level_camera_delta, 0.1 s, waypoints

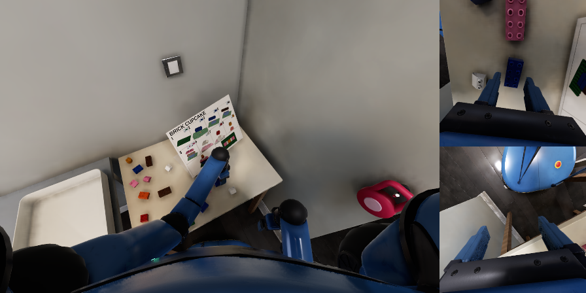R 214 735 126, 0 100 0, -100 0 -6, 94. L 3 816 373, 0 100 -1, -47 1 88, 46. Base. Camera 869, 0 82 58, 100 0 0

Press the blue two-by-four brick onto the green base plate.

R500500500 L499503500500499500500 B500500500
